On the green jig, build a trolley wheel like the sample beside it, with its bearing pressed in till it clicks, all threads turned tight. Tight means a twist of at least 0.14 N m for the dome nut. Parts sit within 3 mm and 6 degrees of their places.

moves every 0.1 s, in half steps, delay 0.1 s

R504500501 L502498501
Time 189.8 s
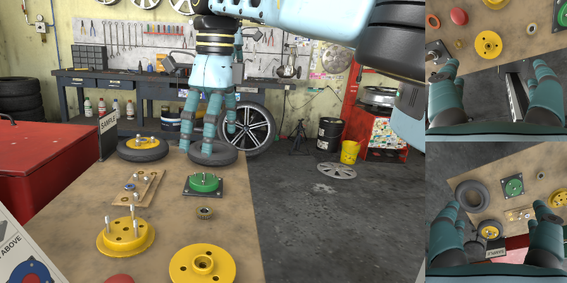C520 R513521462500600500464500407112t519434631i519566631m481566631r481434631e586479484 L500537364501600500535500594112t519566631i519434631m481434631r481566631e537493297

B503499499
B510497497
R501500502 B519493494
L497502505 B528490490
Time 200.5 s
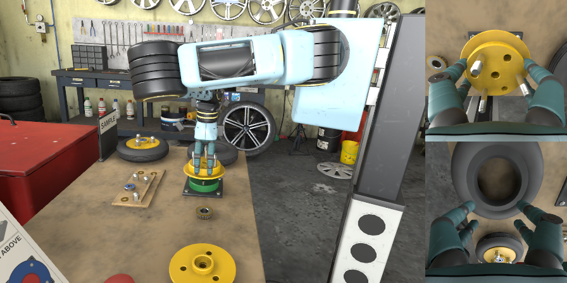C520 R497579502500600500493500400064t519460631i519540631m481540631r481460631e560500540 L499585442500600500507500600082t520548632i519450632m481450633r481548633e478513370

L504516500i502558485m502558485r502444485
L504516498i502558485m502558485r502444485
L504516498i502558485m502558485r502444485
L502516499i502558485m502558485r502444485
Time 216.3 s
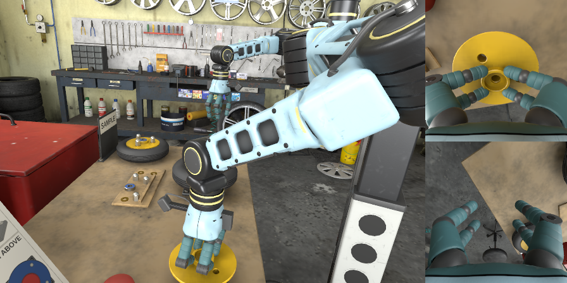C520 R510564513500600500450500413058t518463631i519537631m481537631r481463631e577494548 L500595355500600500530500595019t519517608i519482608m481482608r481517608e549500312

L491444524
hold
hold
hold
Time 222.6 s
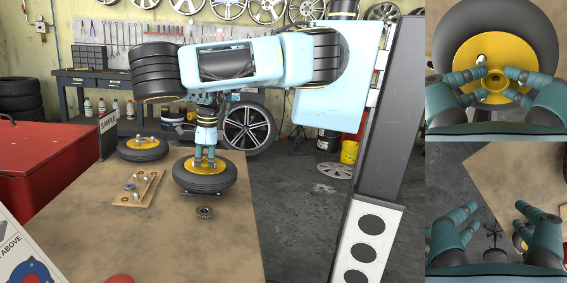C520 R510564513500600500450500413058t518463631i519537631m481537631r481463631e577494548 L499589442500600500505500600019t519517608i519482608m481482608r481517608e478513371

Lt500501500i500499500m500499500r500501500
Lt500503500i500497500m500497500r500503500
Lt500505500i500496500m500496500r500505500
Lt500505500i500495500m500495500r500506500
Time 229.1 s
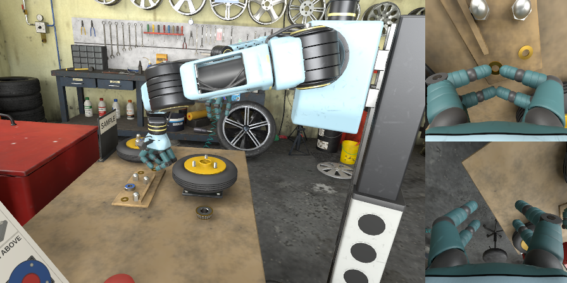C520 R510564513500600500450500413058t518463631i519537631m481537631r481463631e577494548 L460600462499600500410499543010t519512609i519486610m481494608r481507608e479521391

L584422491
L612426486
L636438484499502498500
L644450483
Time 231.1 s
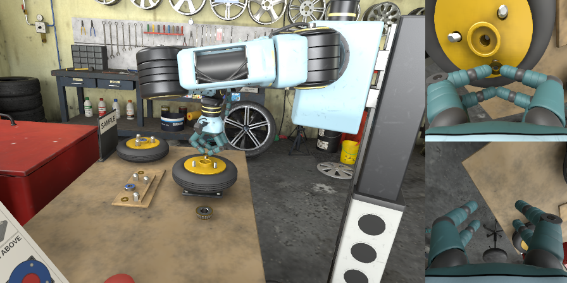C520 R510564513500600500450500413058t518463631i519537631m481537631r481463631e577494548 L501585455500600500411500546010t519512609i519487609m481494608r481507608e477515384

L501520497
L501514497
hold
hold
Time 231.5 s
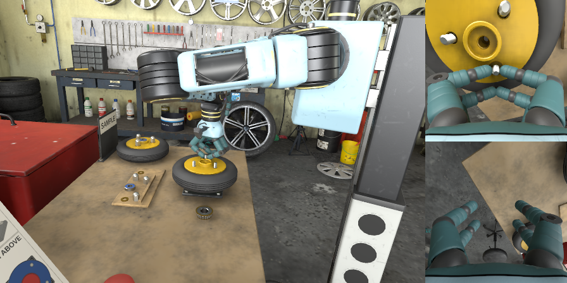C520 R510564513500600500450500413058t518463631i519537631m481537631r481463631e577494548 L501588455499600500411500546009t519512609i519487609m481494607r481507608e478516384

hold
Lt500498499i500504497m500501499
Lt500499500i500501499m500501500r500499500
Lt500501500i500499500m500499500r500501500
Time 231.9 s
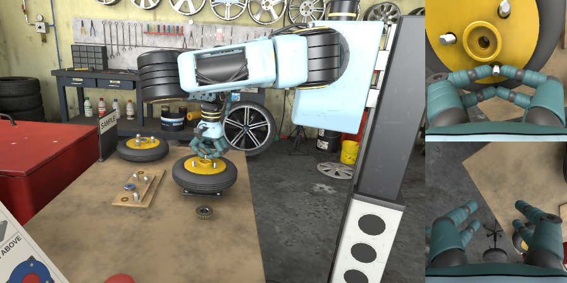C520 R510564513500600500450500413058t518463631i519537631m481537631r481463631e577494548 L501588455499600500411499546009t519512609i519487609m481494608r481507608e478516384

Lt500503500i500496500m500497500r500503500
Lt500506500i500494500m500495500r500506500
Li500495500m500490500r500510500
Lm500491501r500509501
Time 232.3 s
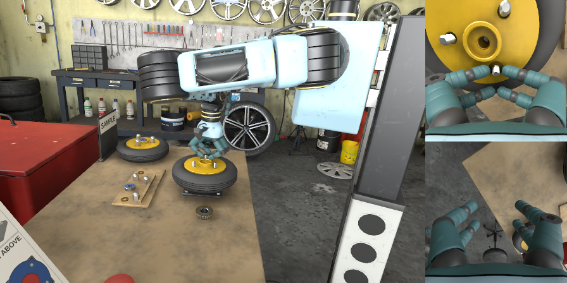C520 R510564513500600500450500413058t518463631i519537631m481537631r481463631e577494548 L501589455499600500411499546017t519516609i519483609m481490608r481511608e478517384

Lm500493501
L500496500
L497482499500502500500
L489466500500506500500
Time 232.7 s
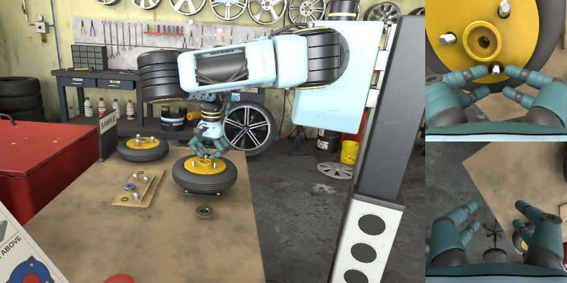C520 R510564513500600500450500413058t518463631i519537631m481537631r481463631e577494548 L501588455499600500411500546021t519518609i519481609m481482609r481518609e478516384

L460456503500514500500
L426458507500522500500
L389468511500530500500
L363480514500536500500
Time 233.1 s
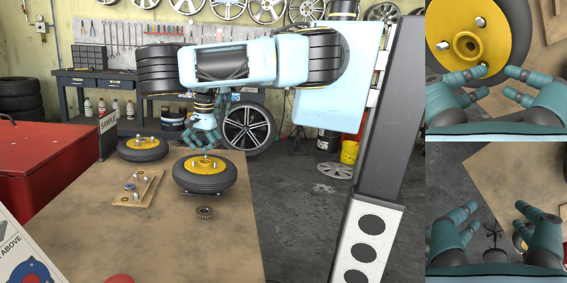C520 R510564513500600500450500413058t518463631i519537631m481537631r481463631e577494548 L491581457500600500417500555021t519518609i519481609m481482609r481518609e477512382

L351494515500538500500
L348506514501540502500
L355530513501540502500
L365552513502540504500
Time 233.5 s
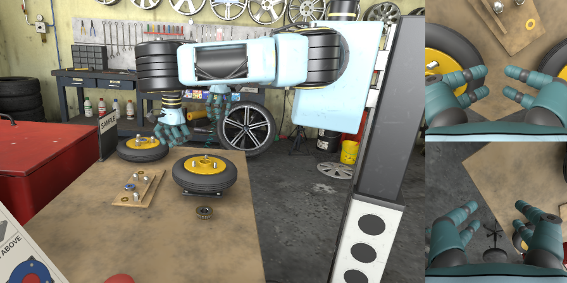C520 R510564513500600500450500413058t518463631i519537631m481537631r481463631e577494548 L465582459501600500432501573021t519518609i519481609m481482609r481518609e477512385

L397576510502536504500
L428588506502532504500
L461582502502524504500
L484566499502516504500
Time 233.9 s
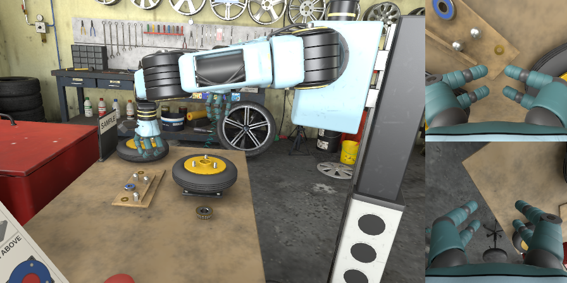C520 R510564513500600500450500413058t518463631i519537631m481537631r481463631e577494548 L450595461501600500447501585021t519518609i519481609m481482609r481518609e479519393

L497540497
L501520497499504503500
hold
hold
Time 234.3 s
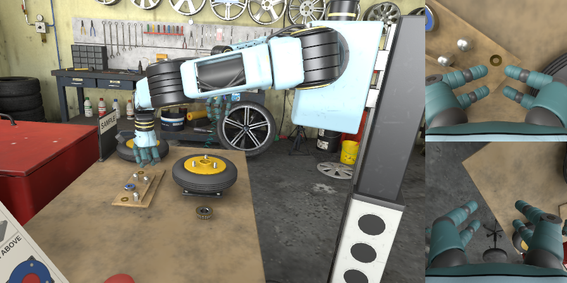C520 R510564513500600500450500413058t518463631i519537631m481537631r481463631e577494548 L450600461500600500451500587021t519518609i519481609m481482609r481518609e480521394

hold
hold
L501510497
L501520497
L503526497
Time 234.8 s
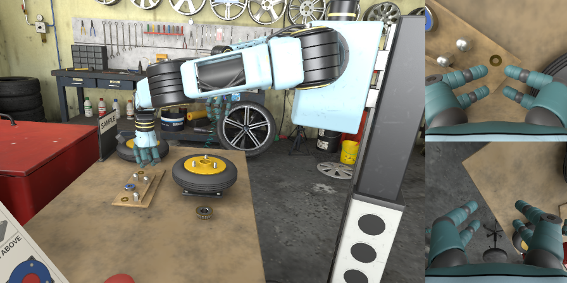C520 R510564513500600500450500413058t518463631i519537631m481537631r481463631e577494548 L450601461500600500451500587021t519518609i519481609m481482609r481518609e480521394

L503524497
L502520499
L502518499
hold
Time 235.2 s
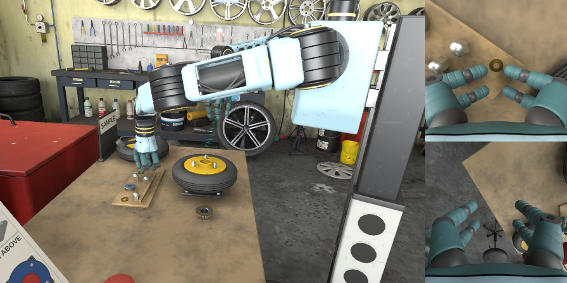C520 R510564513500600500450500413058t518463631i519537631m481537631r481463631e577494548 L450606461500600500451500587021t519518609i519481609m481482609r481518609e481524396

hold
L501500497
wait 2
Lt500495500i500505500m500505500r500495500
hold
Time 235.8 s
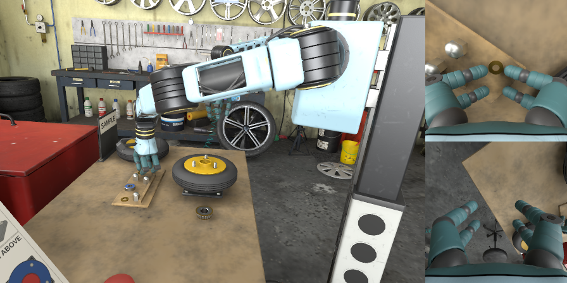C520 R510564513500600500450500413058t518463631i519537631m481537631r481463631e577494548 L450607461500600500451500587019t519517609i519482609m481483609r481517609e481524396

Lt500495500i500505500
Lt500495500i500505500m500505500r500495500
Lt500495500i500505500m500505500r500495500
Lt500499500i500501500
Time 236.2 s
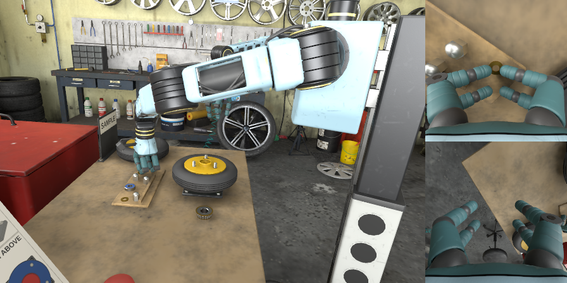C520 R510564513500600500450500413058t518463631i519537631m481537631r481463631e577494548 L450607461500600500451500587010t519512610i519486610m481489609r481511609e481524396

Lt500500499i500500499m500505500r500495500
Li500500499m500505500r500495500
Lm500505500r500495500
Lt500498499i500502499m500500499r500500499
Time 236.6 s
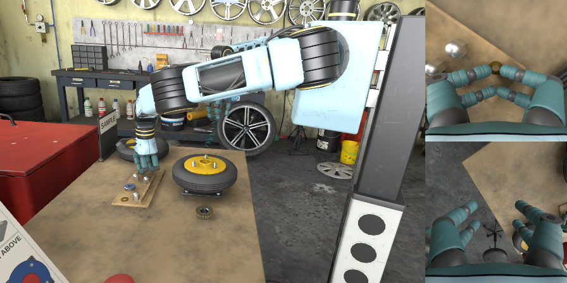C520 R510564513500600500450500413058t518463631i519537631m481537631r481463631e577494548 L450607461500600500451500587010t519512609i519486609m481493609r481507609e481524396

Lt500497498i500505497m500502497r500498497
hold
L502496499
L502488499i500505498
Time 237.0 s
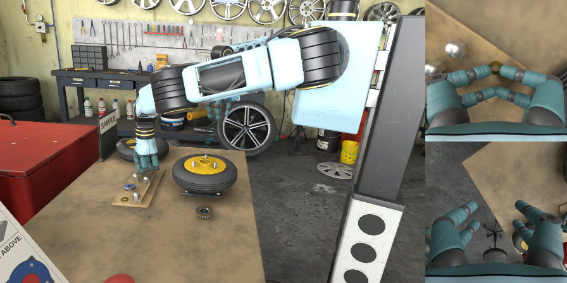C520 R510564513500600500450500413058t518463631i519537631m481537631r481463631e577494548 L450607461500600500451500587009t519512609i519487609m481494608r481506608e481524396

L503478497502510499500
L505468496502524499500
L513460490500550500500i500505497
L524450480500574500500
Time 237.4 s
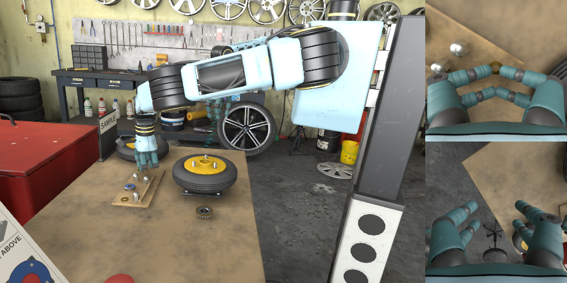C520 R510564513500600500450500413058t518463631i519537631m481537631r481463631e577494548 L450602460500600500462500592009t519512609i519487609m481494608r481506608e480522394

L541444468500600500500e483460448
L557442456500618500500
L568446447500632500500
L575454442500638500500
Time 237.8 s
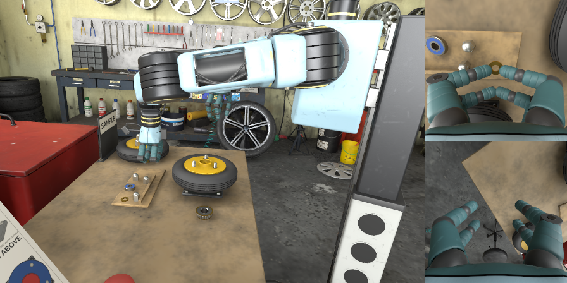C520 R510564513500600500450500413058t518463631i519537631m481537631r481463631e577494548 L458593454499600501525499597009t519512609i519487609m481494608r481506608e477515383

L580460439497640499500
L582466439497640499500
L582468439497640499500
L583470436497640499500
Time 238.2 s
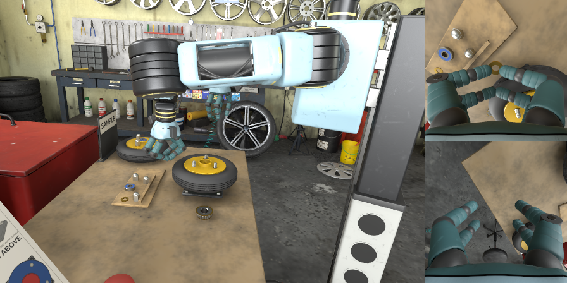C520 R510564513500600500450500413058t518463631i519537631m481537631r481463631e577494548 L471587444499600501588500547009t519512609i519487609m481494608r481506608e477511370

L580470439497634499500
L574474445497624499500e510478449
L561478455498602496500e509482463
L546484466498578496500e507486473
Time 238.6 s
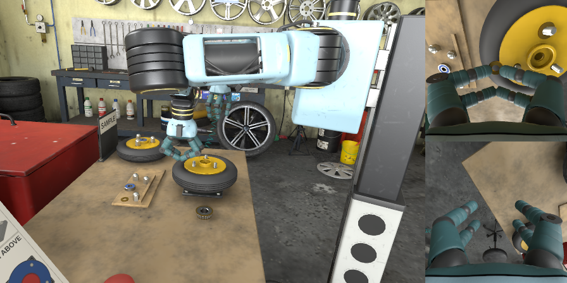C520 R510564513500600500450500413058t518463631i519537631m481537631r481463631e577494548 L482582436499600501598501483009t519512609i519487609m481494608r481506608e479508362

L531488477499552498500
hold
hold
L504500498497502499500
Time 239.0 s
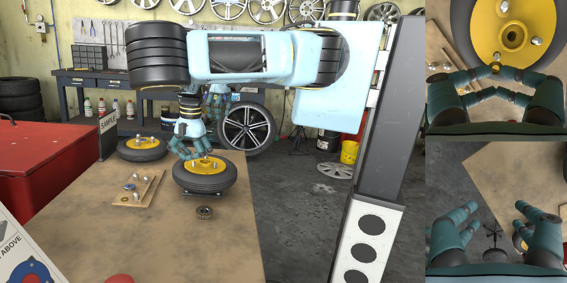C520 R510564513500600500450500413058t518463631i519537631m481537631r481463631e577495548 L487580432500600501589500455009t519512609i519487609m481494608r481506608e480506358

hold
L502500499
L502500499
L507506506
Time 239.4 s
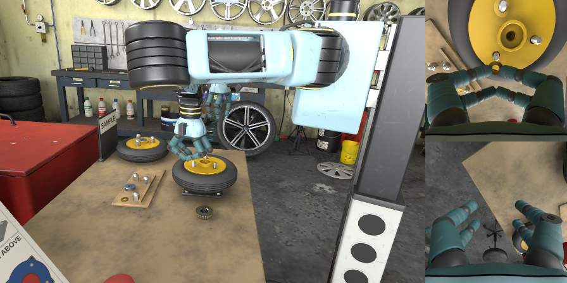C520 R510564513500600500450500413058t518463631i519537631m481537631r481463631e577494548 L487581432501600499589499454009t519512609i519487609m481494608r481506608e480506358

L509512511
L509520511
L505522506
L503524501
